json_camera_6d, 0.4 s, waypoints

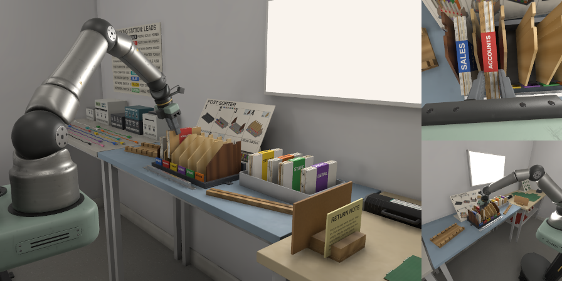R -145 -40 1486, 29 85 43, 64 16 -75, 23. Base. Camera 1238, 0 -98 -21
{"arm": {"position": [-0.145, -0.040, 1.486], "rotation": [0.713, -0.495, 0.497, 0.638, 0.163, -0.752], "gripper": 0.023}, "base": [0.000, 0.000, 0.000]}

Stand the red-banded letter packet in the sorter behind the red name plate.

{"arm": {"position": [-0.145, -0.012, 1.492], "rotation": [0.713, -0.491, 0.501, 0.638, 0.157, -0.754], "gripper": 0.000}, "base": [0.000, 0.000, 0.000]}
